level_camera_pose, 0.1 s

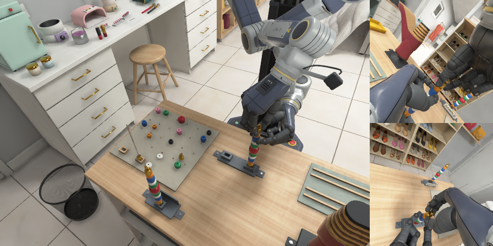R 148 458 418, 0 100 0, -92 0 -39, 9, tips 15 34 124, 24 58 125, 6 58 125, -10 42 56, -22 42 51. L 152 496 421, -93 18 -32, -33 0 95, 5, tips 16 -33 124, 15 -62 125, 7 -45 63, -10 -43 56, -22 -41 51. Base. Camera 652, -7 71 70, 100 9 0
R537615355500600500408500461009t500500500i500500500m500500500r500500500l500500500 L538624355407518468467500595005t500500500i500500500m500500500r500500500l500500500 B500500500

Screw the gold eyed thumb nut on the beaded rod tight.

R537614354500600500400500491000t501512496i499494498m500494497l501499501 L538624355407518468468500595000t500486495i502512496r500501500l501501500
